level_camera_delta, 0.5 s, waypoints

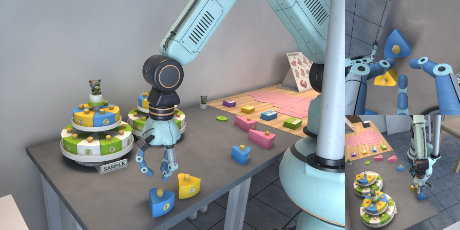R -14 362 574, 1 100 1, -59 0 80, 29, tips 0 -23 146, 20 11 146, -19 12 146. Base. Camera 455, 2 34 94, 100 -5 0

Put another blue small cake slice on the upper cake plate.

R503508473500499500499t500501500i499500500m500499500 B500500500
